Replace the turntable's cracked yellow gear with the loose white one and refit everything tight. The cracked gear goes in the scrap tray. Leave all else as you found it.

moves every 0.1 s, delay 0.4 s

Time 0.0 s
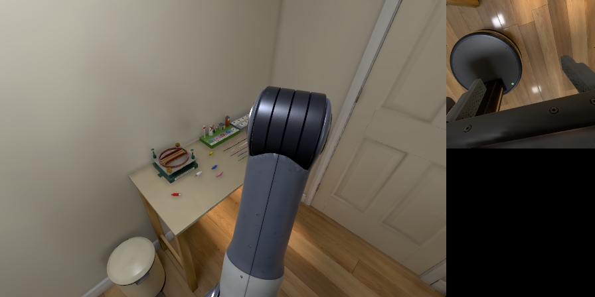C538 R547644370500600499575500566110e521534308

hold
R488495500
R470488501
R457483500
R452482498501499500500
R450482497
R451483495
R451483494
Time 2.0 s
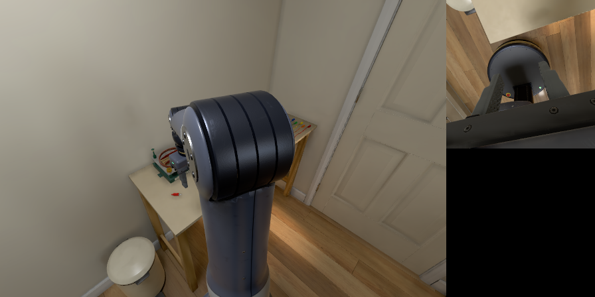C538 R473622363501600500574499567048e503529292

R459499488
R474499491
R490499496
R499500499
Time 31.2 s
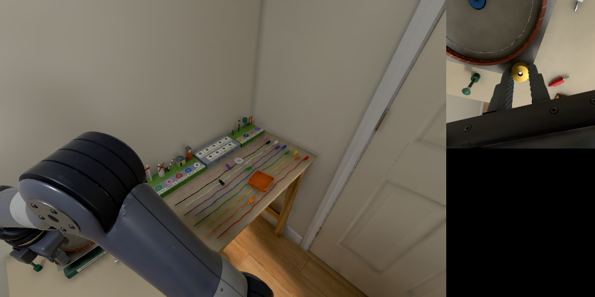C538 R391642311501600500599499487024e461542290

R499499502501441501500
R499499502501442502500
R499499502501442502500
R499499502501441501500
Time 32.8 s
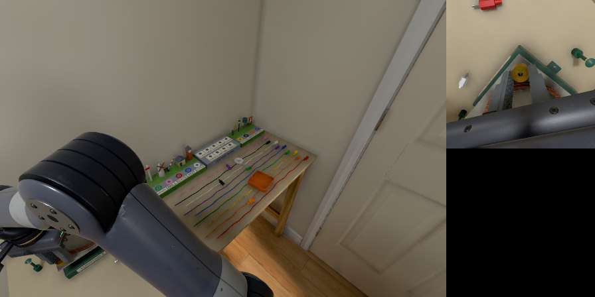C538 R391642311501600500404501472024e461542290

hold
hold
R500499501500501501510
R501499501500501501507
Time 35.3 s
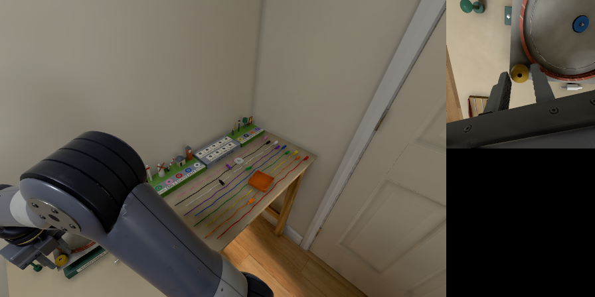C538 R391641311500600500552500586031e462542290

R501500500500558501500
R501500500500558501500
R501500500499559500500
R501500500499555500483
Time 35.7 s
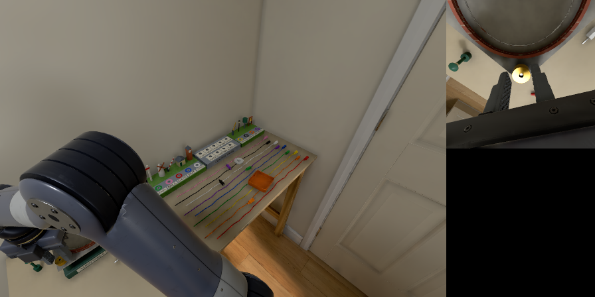C538 R391641311500600500599500513031e462542290

R501500501500534500500
R500499501
R499499501500502501500
R499499501500496501500
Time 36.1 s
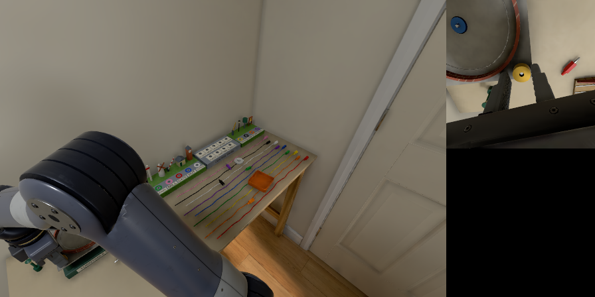C538 R390641311500600500573500431031e462542290

R499499501501475501500
R500499502501453500500
R500499501501443501500
R500499501501441501500
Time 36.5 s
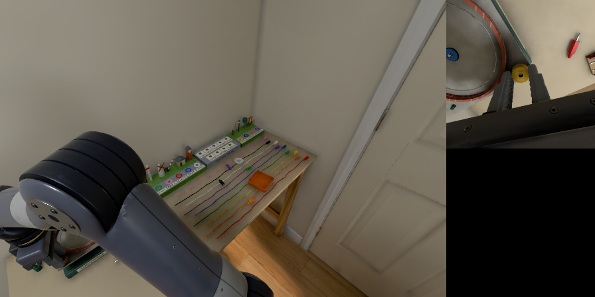C538 R391642311500600500549500413024e462542290

R500499501501440501500
R500499501501440501500
R500499501500442501500
R500499501500442501500
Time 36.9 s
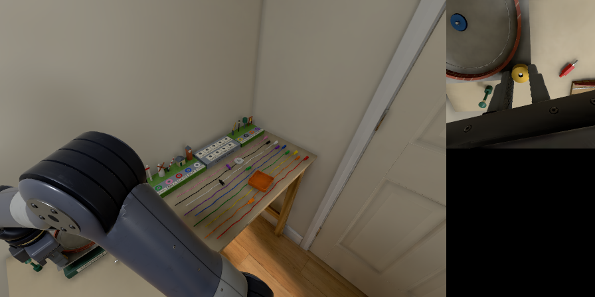C538 R391642311500600500589500454024e462542290

R500499501501441501500
R500499501501442501500
R500500502501441501500
R500500502501441500500
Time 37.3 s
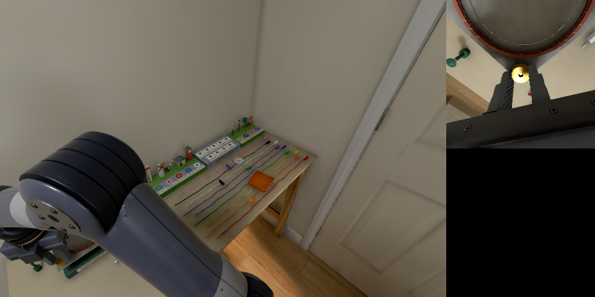C538 R391641311500600500592500540024e462542290

R500500502501442500500
R501500502501442501500
R501500502501441501500
R500500502501441500500
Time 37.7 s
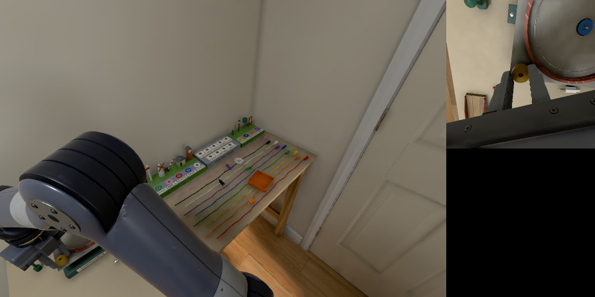C538 R391641311500600500526500597024e462542290

R500500502501441500500
R500500502501441501500
R500500502501441501500
R500500502501441501500
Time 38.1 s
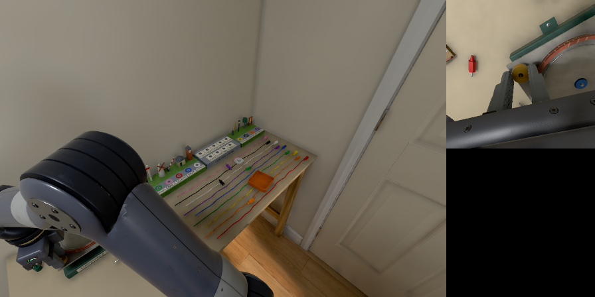C538 R391641311500600499441500581024e462542290

R500500502501441501500
R500500502501446501500
R500500502501465501500
hold
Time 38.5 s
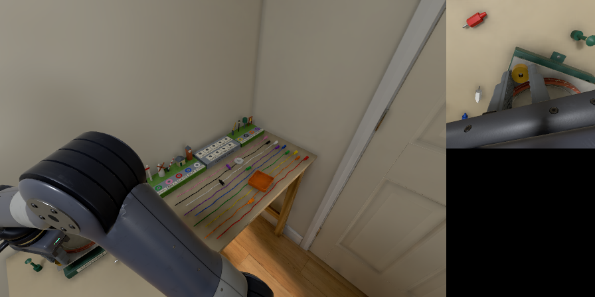C538 R391641311501600499400501505024e461542290

R500500502500498501500
hold
hold
R500500502501500501510
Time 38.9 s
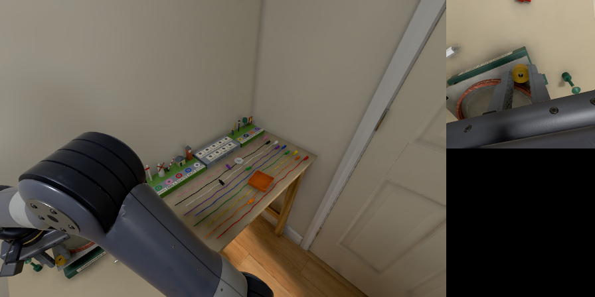C538 R391641311501600500423501437024e461542290

R500500502501500501507
R500500502500501501500
hold
R501500501
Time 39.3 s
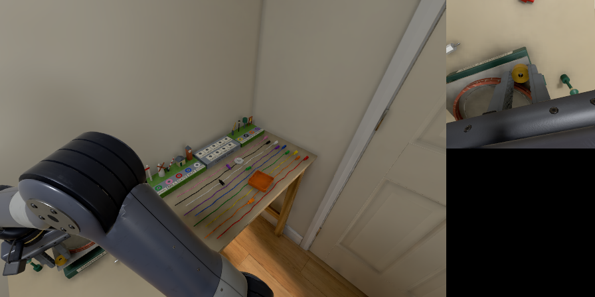C538 R391641311501600500424501435024e461542290

hold
R501499500500504501500
R501499501500525500500
R501498501500547500500
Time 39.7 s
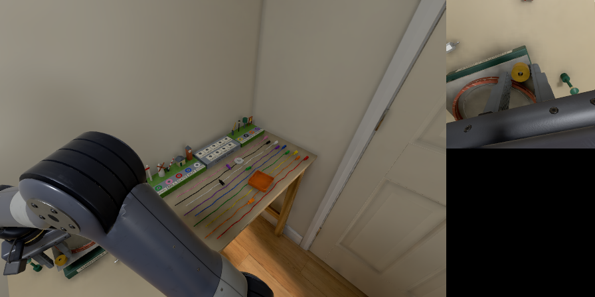C538 R391642311500600500424500435031e461542290

R501498501500556500500
R501499500499558500500
R501499500499559500500
R501499500500559500500
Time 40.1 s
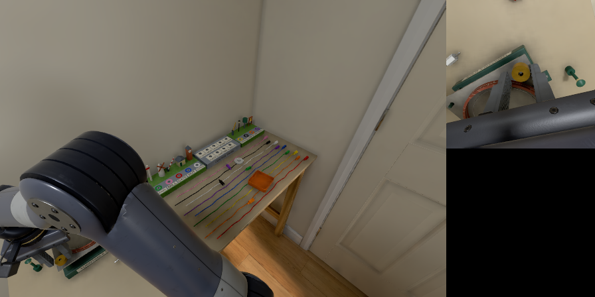C538 R391641311500600500410500457031e462542290

R501499500500559500500
R501499500499559500500
R501499500499559500500
R501500500500558500500
